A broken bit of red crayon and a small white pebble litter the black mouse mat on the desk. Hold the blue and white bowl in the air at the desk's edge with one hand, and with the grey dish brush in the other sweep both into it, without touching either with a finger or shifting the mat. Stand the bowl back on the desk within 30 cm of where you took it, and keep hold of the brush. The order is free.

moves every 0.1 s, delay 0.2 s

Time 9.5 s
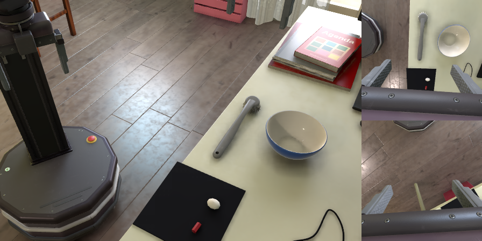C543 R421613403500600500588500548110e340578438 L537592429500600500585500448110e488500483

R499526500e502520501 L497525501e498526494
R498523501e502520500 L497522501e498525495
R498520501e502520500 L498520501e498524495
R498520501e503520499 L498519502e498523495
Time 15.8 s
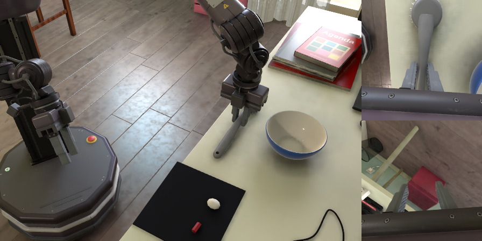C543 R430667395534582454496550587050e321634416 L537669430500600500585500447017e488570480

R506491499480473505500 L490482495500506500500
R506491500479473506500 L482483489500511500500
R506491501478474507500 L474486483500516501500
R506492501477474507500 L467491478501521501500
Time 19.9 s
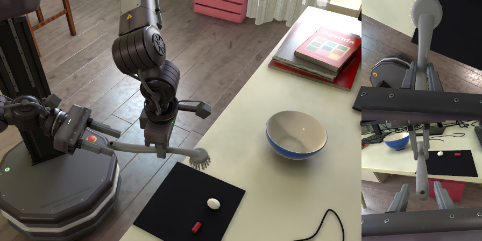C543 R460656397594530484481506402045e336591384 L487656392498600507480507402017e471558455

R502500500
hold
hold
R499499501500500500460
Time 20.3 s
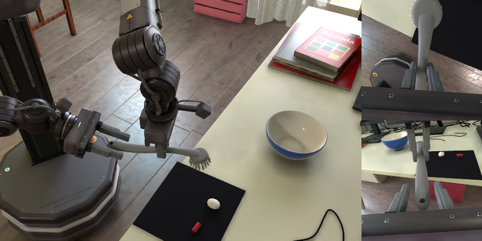C543 R464658396594530484481506402045e340593385 L487656392498600507480507402017e471558455

R499499500500500500460
R499499500500500500460
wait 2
R499499501500500500466
hold
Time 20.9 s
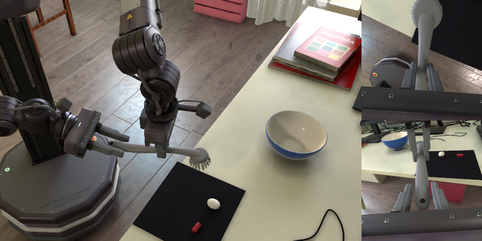C543 R464658396594530484481506402027e340593385 L487656392498600507480507402017e471558455

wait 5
L498499501500500500533
hold
hold
hold
R499499501
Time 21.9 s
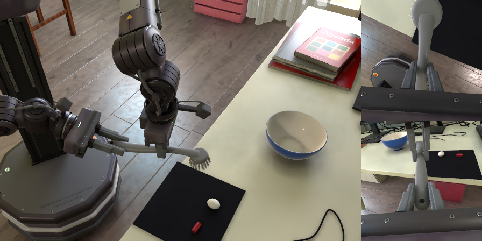C543 R464658396594531483481507402024e340593385 L487656392498600508480507402017e471558455

L499499501
hold
hold
L499496501
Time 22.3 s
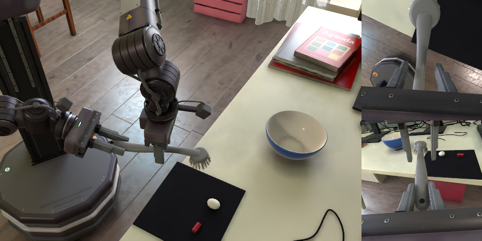C543 R464658397594531484481507402024e340593385 L487656392498600507480507402050e471559455

L499491501
L498482501
L498473502
L503468504499498500500
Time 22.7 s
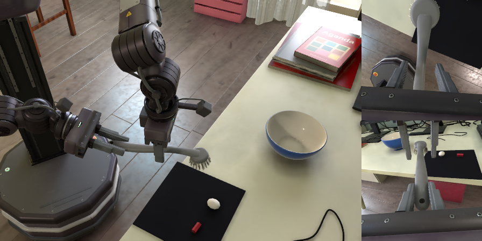C543 R464658397594531484481507402024e340593385 L487654391498600507480507402050e471558455

L510469507498495499500
L521477512497490498500
L534488518495485498500
R499499500 L544497522493480498500
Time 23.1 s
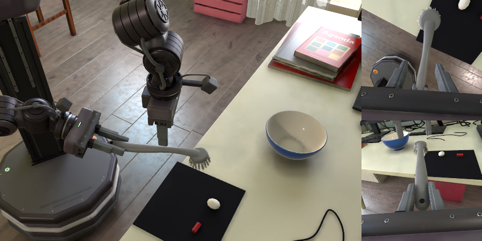C543 R464658396594531484481507402024e340593385 L489642393498600506483505402050e473551459

R500499499 L549502524493477497500
R500500496 L552505526493477496500
R500500489 L552505526492477496500
R500501481 L552504526492476496500
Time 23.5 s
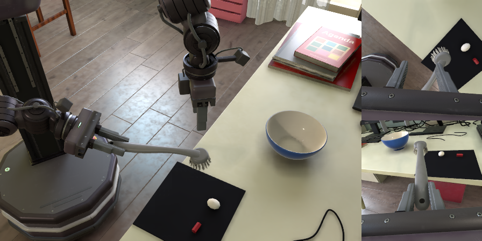C543 R465658396594531484481506402024e340593385 L511640403503600495517495402050e482551473

R502501473 L553504525492476496500e509509521
R503502468 L552505525492476496500e507510518
R503502466 L550506525492477496500e506513513
R503502466500501500500 L543509522493481497500e504514508
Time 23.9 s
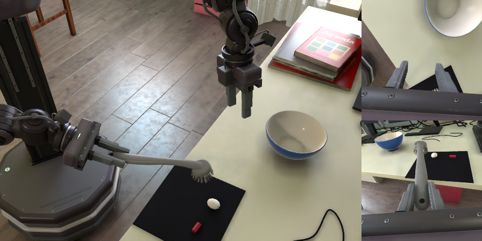C543 R466659386594531484481507402024e340593385 L535643414512598486550482416050e489555486

R503502466 L533513517495485498500e502514502
R503503466 L521515511497490498500e500511495
R502502466 L509514505
R502502469 L501510502499499499500
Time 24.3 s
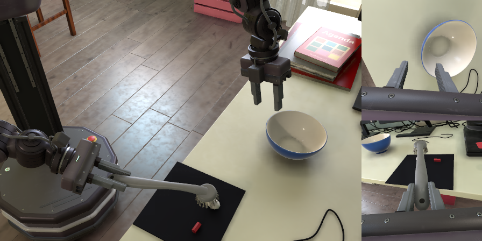C543 R468660373594531484481507402024e341593385 L552647423519596481569473433050e491561492

R502501475 L498504502
R501500483
R500499491
R498499495
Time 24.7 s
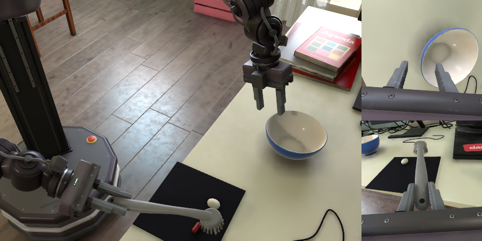C543 R470662358594531484481507402024e345595387 L554652424522596481571471436050e491563492

L498499500
hold
R499499501
hold
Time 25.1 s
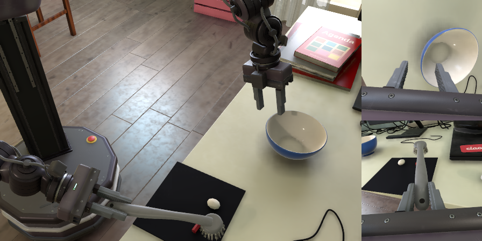C543 R470662356594531483480507402024e346596388 L554652424522596481571471436050e491563492

hold
hold
hold
L497498501
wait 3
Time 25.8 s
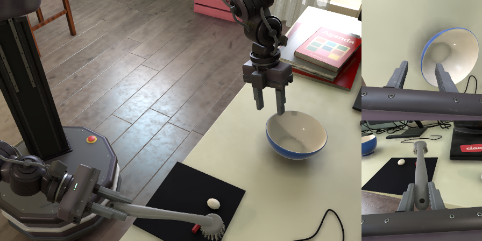C543 R470662356594531483480507402024e346596388 L554652424522596481571471436050e491563492

L500504499
L501511498
L502518497
L503521497
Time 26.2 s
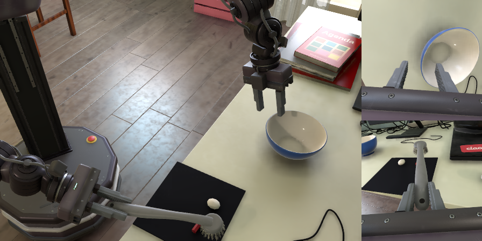C543 R470662356594531483480507402024e346596388 L555654423522596481571471436050e491563491

L503517497
L501511498
L499504500
hold
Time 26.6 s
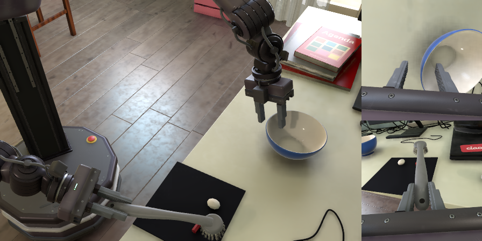C543 R470662356594531483480507402024e346596388 L556662422521596481571471436050e490569485

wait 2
L498498501500500500460
L498498501500500500460
L498499501500500500460
hold
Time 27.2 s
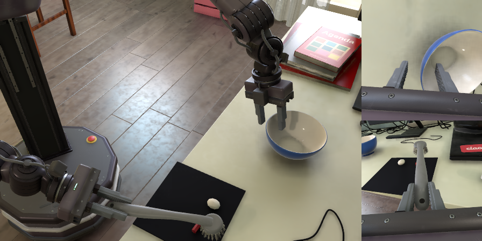C543 R470662356594531483480507402024e346596388 L557663421521596481571471436050e489570484

L498498501500500500460
L498498501500500500473
hold
hold
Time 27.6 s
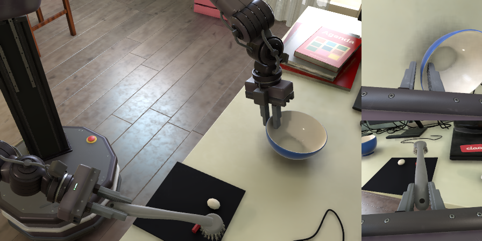C543 R470662356594531483480507402024e346596388 L557663421521596481571471436013e489570484

L498498502
L498493502
L498487502
L498482500
